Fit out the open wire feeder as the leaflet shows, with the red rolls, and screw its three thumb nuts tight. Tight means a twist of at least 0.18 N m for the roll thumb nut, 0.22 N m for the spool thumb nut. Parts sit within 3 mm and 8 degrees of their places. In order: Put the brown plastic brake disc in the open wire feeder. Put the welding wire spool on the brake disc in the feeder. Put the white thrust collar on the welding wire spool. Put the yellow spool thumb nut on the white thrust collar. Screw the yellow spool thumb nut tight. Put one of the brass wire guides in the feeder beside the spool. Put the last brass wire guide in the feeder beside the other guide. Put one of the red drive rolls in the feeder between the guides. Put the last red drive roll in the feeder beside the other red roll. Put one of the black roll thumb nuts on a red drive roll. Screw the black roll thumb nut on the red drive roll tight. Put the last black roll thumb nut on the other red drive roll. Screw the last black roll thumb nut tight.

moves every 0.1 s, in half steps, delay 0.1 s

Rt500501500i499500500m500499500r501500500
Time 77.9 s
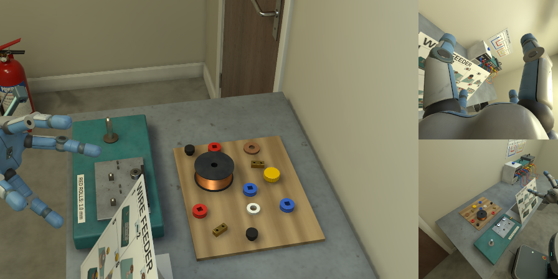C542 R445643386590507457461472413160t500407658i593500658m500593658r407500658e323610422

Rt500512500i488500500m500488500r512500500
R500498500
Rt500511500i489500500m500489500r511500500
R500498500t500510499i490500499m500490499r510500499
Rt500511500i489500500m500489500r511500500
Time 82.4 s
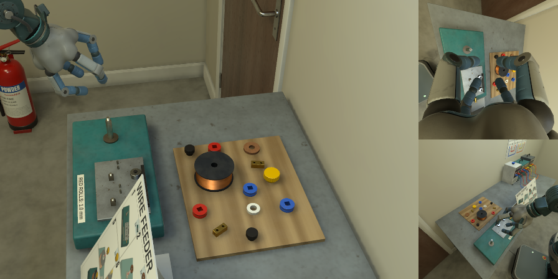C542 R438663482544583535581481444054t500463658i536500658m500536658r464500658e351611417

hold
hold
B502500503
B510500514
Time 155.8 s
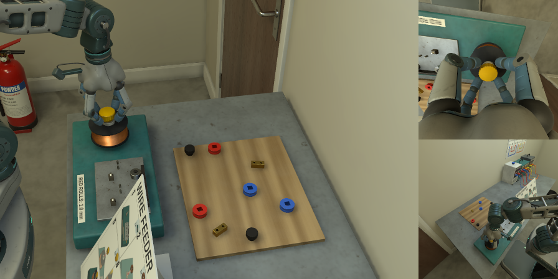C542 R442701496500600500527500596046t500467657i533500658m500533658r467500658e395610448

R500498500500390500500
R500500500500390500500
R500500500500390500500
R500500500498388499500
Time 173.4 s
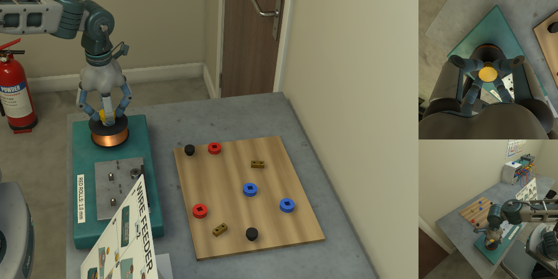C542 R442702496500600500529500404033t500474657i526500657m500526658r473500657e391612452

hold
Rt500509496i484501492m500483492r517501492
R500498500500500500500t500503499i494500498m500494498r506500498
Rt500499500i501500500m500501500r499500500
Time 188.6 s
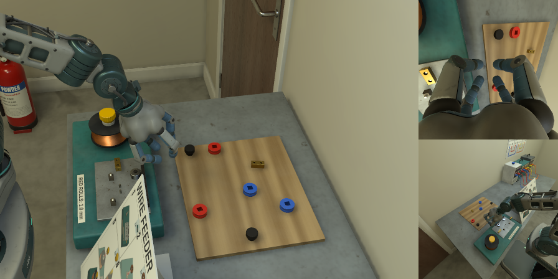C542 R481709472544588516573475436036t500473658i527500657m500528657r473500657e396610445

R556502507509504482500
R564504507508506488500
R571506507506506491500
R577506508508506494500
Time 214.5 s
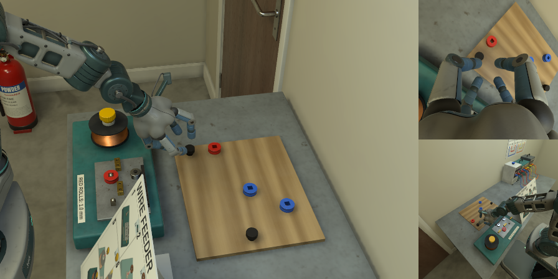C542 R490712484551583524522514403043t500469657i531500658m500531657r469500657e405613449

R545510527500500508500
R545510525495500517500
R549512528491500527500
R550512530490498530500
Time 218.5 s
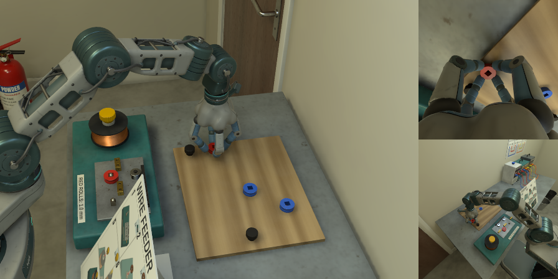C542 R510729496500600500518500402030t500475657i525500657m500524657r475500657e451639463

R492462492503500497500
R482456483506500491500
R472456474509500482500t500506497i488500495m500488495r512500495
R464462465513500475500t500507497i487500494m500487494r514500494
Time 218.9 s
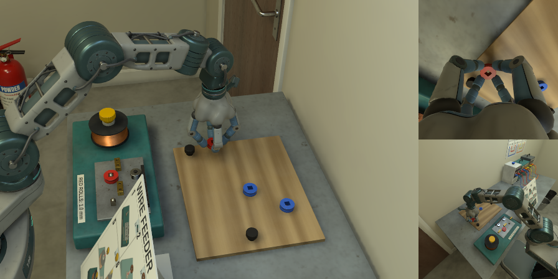C542 R508721494505600503518502402030t500475657i525500657m500524657r475500657e443630459

R457468459515500469500t500508496i485500493m500485493r515500493e393436465
R452472454515500467500
R447474452516500465500
R447478451515500467500t500508497
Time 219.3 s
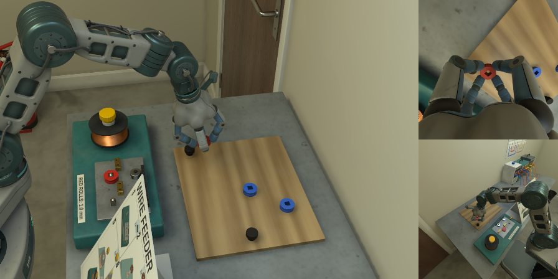C542 R500715486527595514519509402030t500475656i524500657m500524657r476500657e420617451

R449482451512500470500
R452486454509500473500
R457490459505500483500
R460492462
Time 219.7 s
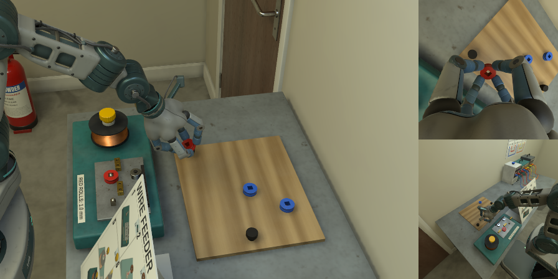C542 R490711476547585523522514403030t500475656i524500657m500524657r476500657e403612445

R458490458495502505500
R453488452491502510500
R452490454491500512500
R458492458492500512500
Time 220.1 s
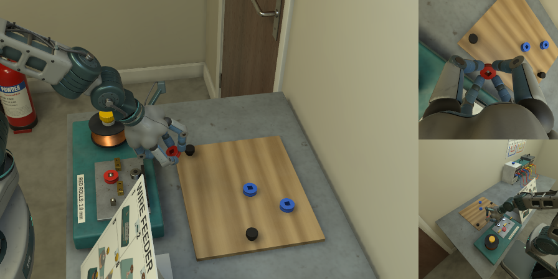C542 R481709467545587520521511403030t500475656i524500657m500524657r476500657e393610442

R457494453489500518500
R448494447488502522500
R450494447487502525500
R455496453486500527500
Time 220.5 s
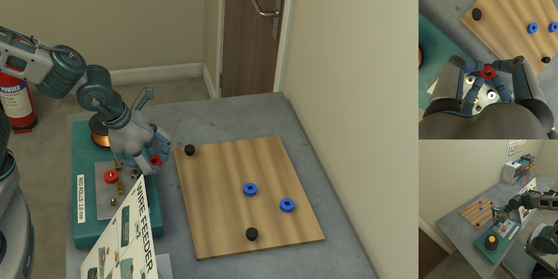C542 R469707455532594512519506402030t500475656i524500657m500524657r476500657e386610441

R461498459488500530500
R465500462487500532500
R468502464490500530500
R470502467491500527500
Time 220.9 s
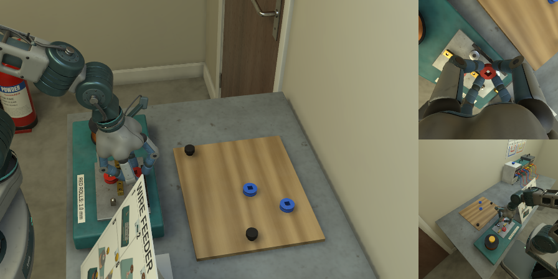C542 R461708448515599505519502402030t500475656i524500657m500524657r476500657e388610441

R463508461492500523500
R460512458493500519500
R468514466
R480514480
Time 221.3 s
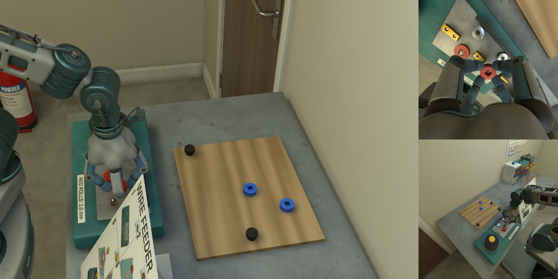C542 R453709440501600500519500402030t500475656i524500657m500524657r476500657e390610441

R490510491499500502500
hold
hold
hold
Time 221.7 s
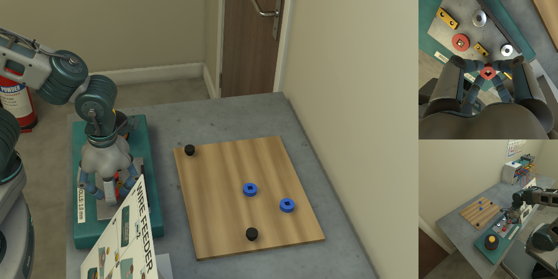C542 R452711438500600500519500402030t500475656i524500657m500524657r476500657e390610441

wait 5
R500500500
R500504500
R500508500
R500512500
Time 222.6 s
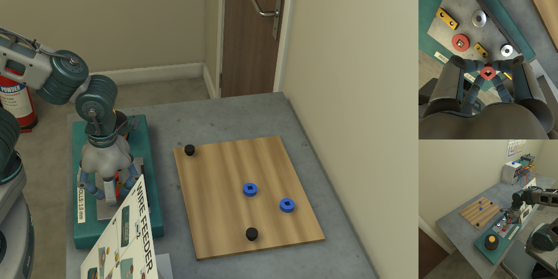C542 R452712438500600500519500402030t500475656i524500657m500524657r476500657e390610441

R500514500
R500516500
R500516500
R500514500
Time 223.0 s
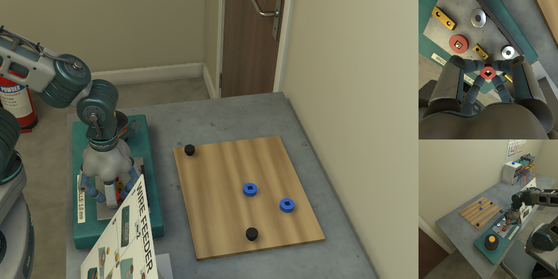C542 R452715438499600500519500402030t500475656i524500657m500524657r476500657e392610440

R500514500501500498500
R500512500
R500508500
hold
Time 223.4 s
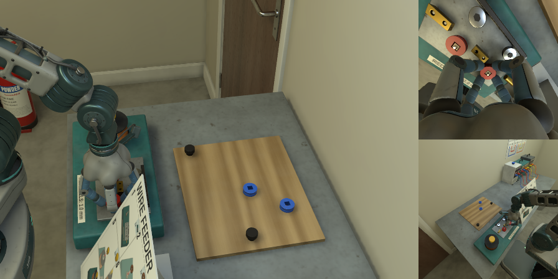C542 R452718438500600500519500402030t500475656i524500657m500524657r476500657e394610440

hold
Rt500505498i489500496m499489495r511500495
R500500500t500502500i496500499m500496499r504500499
Rt500499500i501500500m500501500r499500500
Rt500497500i503500500m500503500r497500500
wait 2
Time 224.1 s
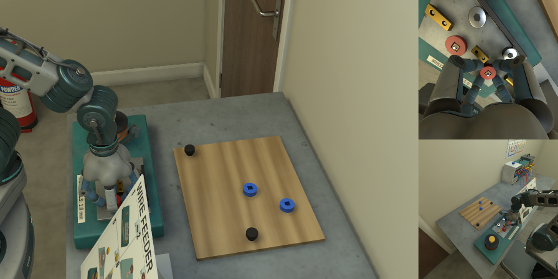C542 R452718438500600500519500402035t500472657i527500657m500527657r473500657e394610440

Rt500501500
Rt500501500
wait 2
R501490498
R502480501
R513472506500498500500i501500500m500502500r499500500
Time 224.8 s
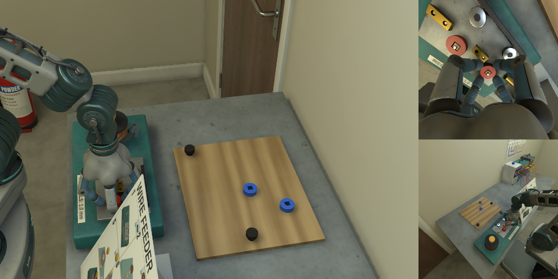C542 R452716438500600500519500402035t500473657i527500657m500527657r473500657e392610440

R526470511501494498500t500499500i502500500
R538470512501486496500r498500500
R542474511500476492500i499500500m500499500r501500500
R547480509499470487500t500503499i493500498m500494498r506500498
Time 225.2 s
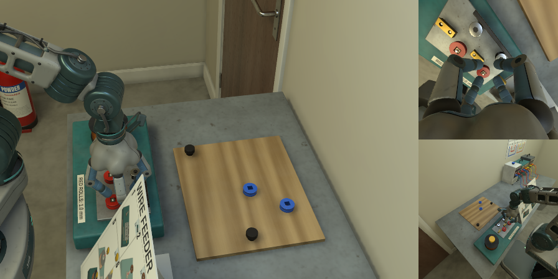C542 R459710441503600500529499404038t500472657i529500657m500529657r471500657e393610440

R550484507500466485500t500498501i500500501m500501500r499500500
R550486505498466483500t500502499i496500498m500495498r504500498
R551490503497468481500t500499501i503500501m500502501r498500501
R547492502496468478500
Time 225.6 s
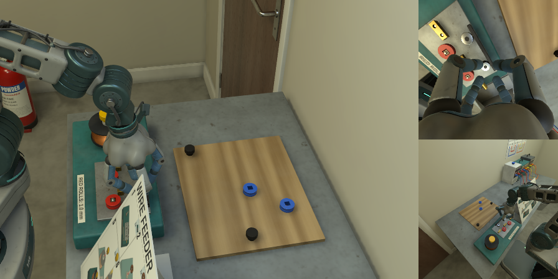C542 R470707442515599501550493414033t500473656i525500656m500525656r474500656e396610440

R546496500494470476500t500499501
R544498499493472473500
R544498497493472471500
R545500495493472473500
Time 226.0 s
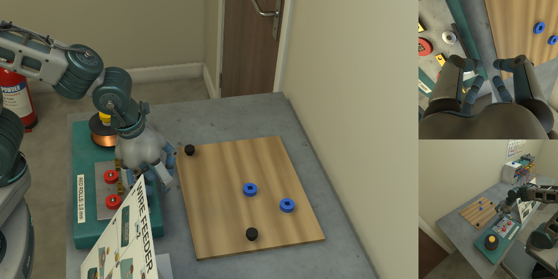C542 R480706442532595502565479427036t500472657i528500657m500527657r473500657e395610440

R545502494490472475500e509502506
R548504492487470480500
R550506491484470483500
R556508486483470485500
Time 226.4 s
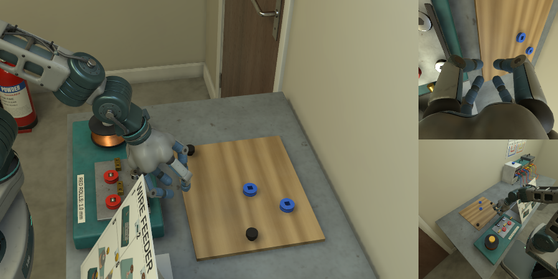C542 R490707441546589502575463445036t500472657i528500657m500527657r473500657e400610440

R556508486483470485500
R549506486485470488500
R547508486484472491500
R550510482481472493500
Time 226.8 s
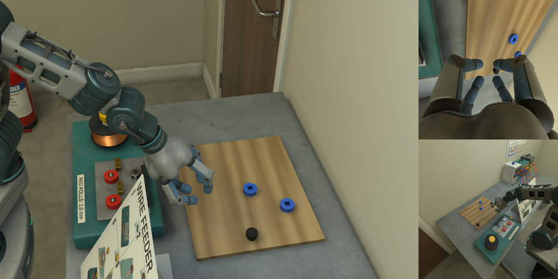C542 R503709437553585502581450470036t500472657i528500657m500527657r473500657e408611439

R553512479479470494500
R554514477478468496500
R552514477480470499500
R550512476481472507500
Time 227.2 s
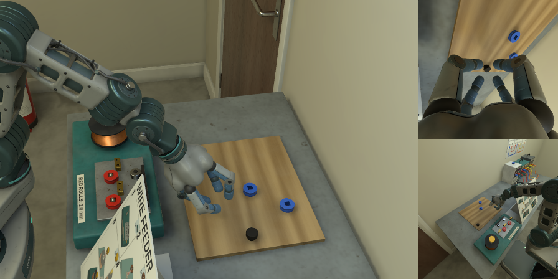C542 R513711433554584501584446494036t500472657i528500657m500527657r473500657e419614437

R547510478483476516500
R550512474489486524500
R553514473495494528500
R551516470499498527500
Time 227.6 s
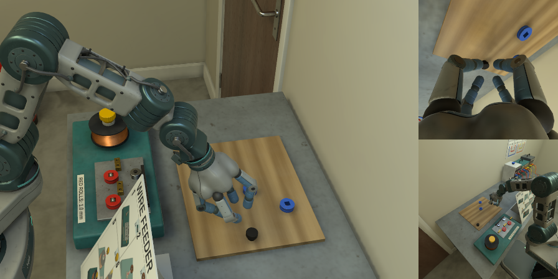C542 R523714428540592500591460509036t500472657i528500657m500527657r473500657e435618433

R547516471501500521500
R535512476501500511500
R525508484
R513504491500500500500
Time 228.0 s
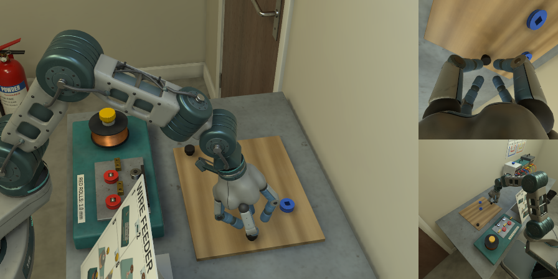C542 R530717423530595500595470509036t500472657i528500657m500527657r473500657e446622429

hold
hold
hold
hold
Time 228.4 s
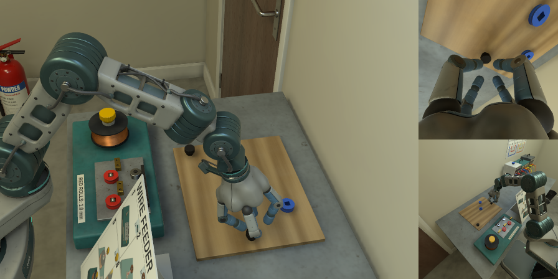C542 R531717423530595500595470509036t500472657i528500657m500527657r473500657e447623429

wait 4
R500502500499500504500
R499506502500500508500
R501512502502500517500
R501516502502500523500
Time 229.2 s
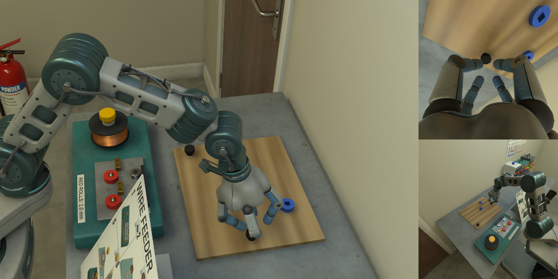C542 R531718423527596500596474509036t500472657i528500657m500527657r473500657e450624428

R503518503500500529500
R503520505500500529500
R503518503500500525500
R502516501501500519500
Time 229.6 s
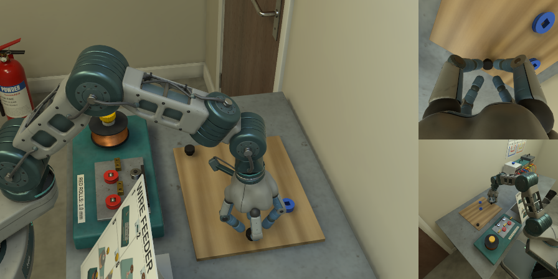C542 R531722424507600500599493509036t500472657i528500657m500527657r473500657e460630427

R500518500501500511500
R500524500t500505500i495500500m500496500r504500500
R500524500
R500520500500500500500i495500500m500496500r504500500
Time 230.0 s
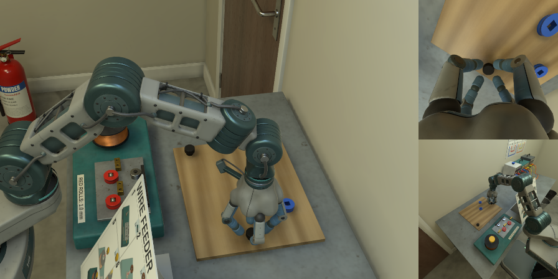C542 R531726424500600500600500509033t500474657i526500657m500526657r474500657e464633426

R500512500t500505500i495500500m500496500r504500500
Rt500505500i495500500m500496500r504500500
Rt500505500i495500500m500496500r504500500
Rt500501499i498500499m500499499r501500499
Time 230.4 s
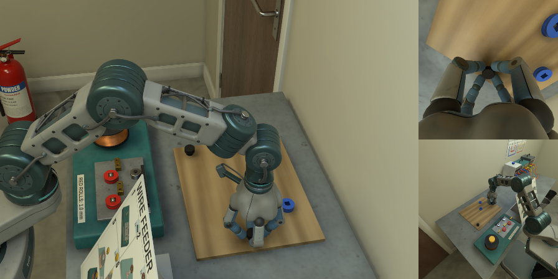C542 R531728424500600500600500509024t500479658i521500658m500522658r478500657e465634426

Rt500504497i492500496m500493496r507500496
Rt500508495i486500492m500486493r513500493
Rt500511495i483500491m500483492r516500492
Ri484500492m500484493
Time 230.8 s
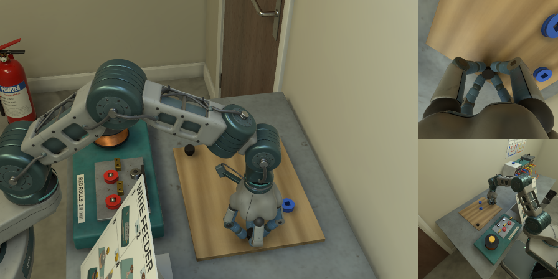C542 R531728424500600500600500509021t500480656i520500657m500521657r479500656e465634426

Rm500485493
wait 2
R500488500
R498476501
R485468508499498498500
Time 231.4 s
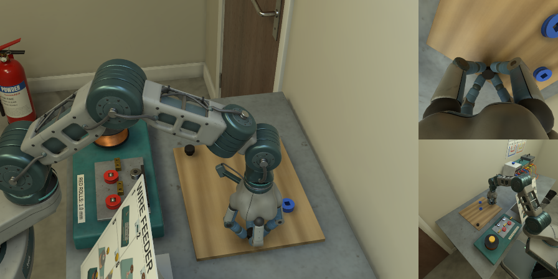C542 R531726424500600500600500509021t500481657i520500657m500521657r479500656e464633426

R469470514500494494500
R460472518500486484500e434462524
R454476517498480477500
R449478519497476474500
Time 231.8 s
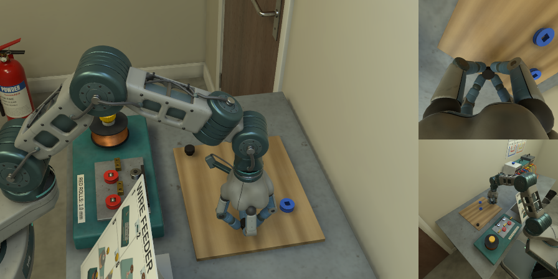C542 R525721427508600501598492515021t500481657i520500657m500521657r479500656e451625430

R447482521495476472500
R447484521495476472500
R444484522493474471500
R443484520493474471500
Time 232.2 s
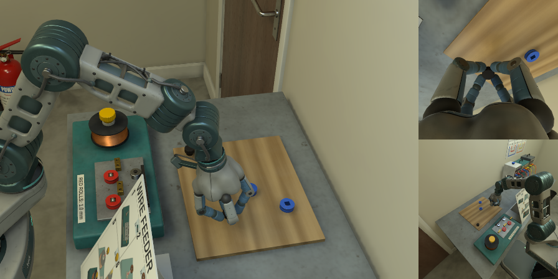C542 R514717431529596501590473533021t500481657i520500657m500521657r479500656e431616435

R440486521493474473500
R440488521492476475500
R442488522490476477500
R449490519491478487500
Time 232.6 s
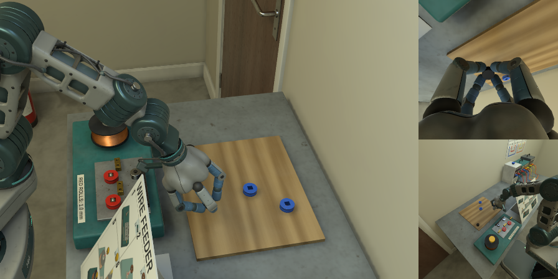C542 R502714436547588503575458551021t500481657i520500657m500521657r479500656e413612438

R451490520490478497500
R449490521490476508500
R440490523488474513500
R433488525488470515500
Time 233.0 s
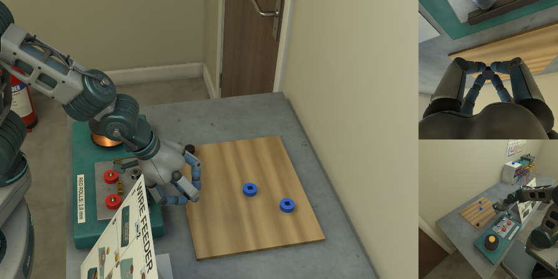C542 R491712440547588505565461566021t500481657i520500657m500521657r479500656e402610439

R430488529487468517500
R428490528487466517500
R430490531489466518500
R434492528490468520500
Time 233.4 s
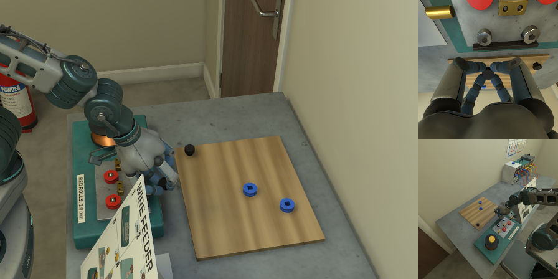C542 R476709446536593506550475582021t500481657i520500657m500521657r479500656e391609440

R439494525489470524500
R446496523488472528500
R451496522490476530500
R453498522490476528500
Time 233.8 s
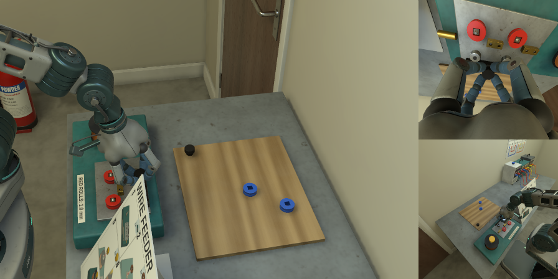C542 R463708451519598505535489593021t500481657i520500657m500521657r479500656e388609441

R451500522491476527500
R451504522492478521500
R455506521496484515500
R464508517497490510500
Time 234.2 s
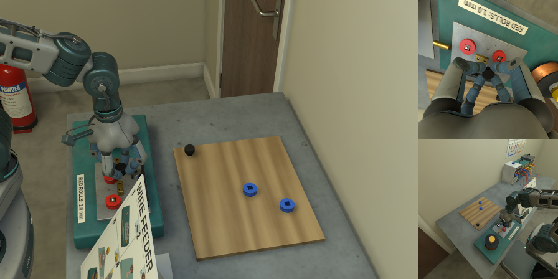C542 R452709455502600501520499598021t500481657i519500657m500521657r479500656e389609441

R474510512
R488506507
hold
R500500500
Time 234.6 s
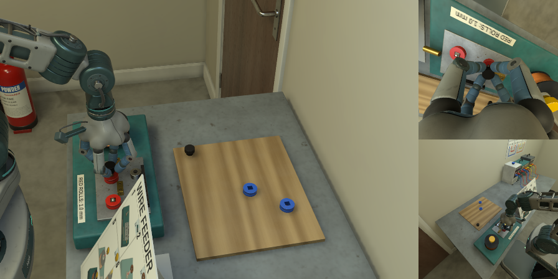C542 R448710458499600500517500598021t500481657i519500657m500521657r479500656e388609441

Rt500509496m499484492r515500493
hold
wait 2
R500500500501500498500
hold
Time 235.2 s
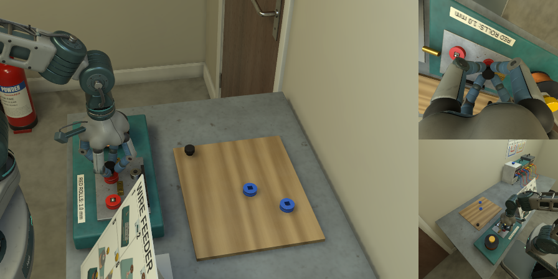C542 R448710458499600500517500598021t500481657i520500657m500521657r479500656e388609441

hold
hold
hold
R498502499
R499502498
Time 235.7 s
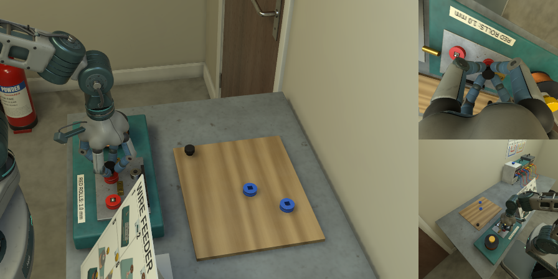C542 R448710458500600500517500598021t500481657i520500657m500521657r479500656e387609441

R499504498
hold
R500506500
R501506502
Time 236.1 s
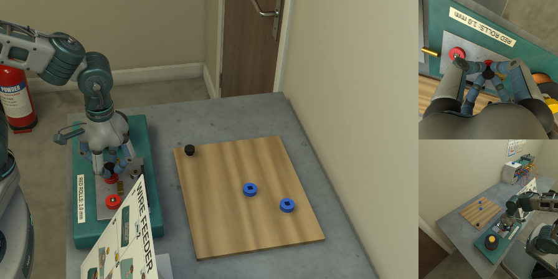C542 R447711457500600500517500598021t500481657i520500657m500521657r479500656e388609441

R503506503
R502504501
R501504498
R501504498
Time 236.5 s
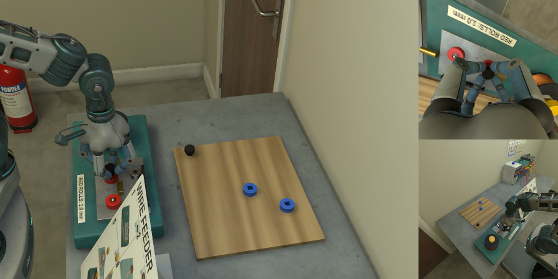C542 R448712458500600500517500598021t500481657i520500657m500521657r479500656e389609441

Rm499484492
R500502500m499484492
Rm499484492
Rm499484492
Rm499484492
Rm499485492
R500502500500524500500m499485492
R500502500500568500500m499485492
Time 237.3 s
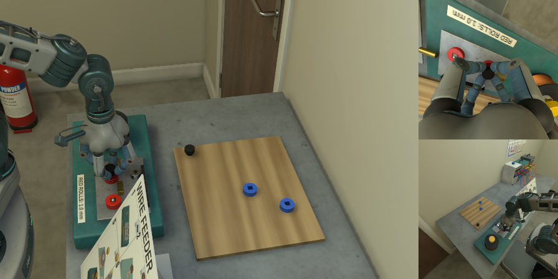C542 R448712458500600500519500598021t500481657i520500657m500521656r479500656e388609441

R500502500500600500500m499485493
R500502500500612500500m499485493
R500502500500614500500m499485493
R502502501500614500500m499485493
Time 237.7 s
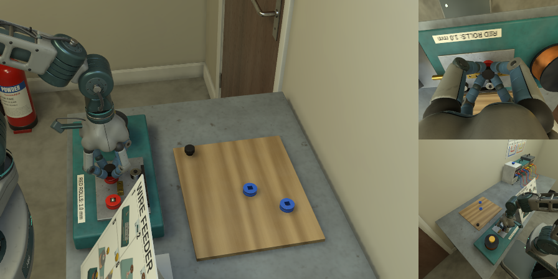C542 R447713458500600500578500563021t500481657i520500657m500521656r479500656e388609442

R502502501500614500500m499484493
R502502501502614501500m499485493
R502502501502614501500m499485493
R502502501500614500500m499485492
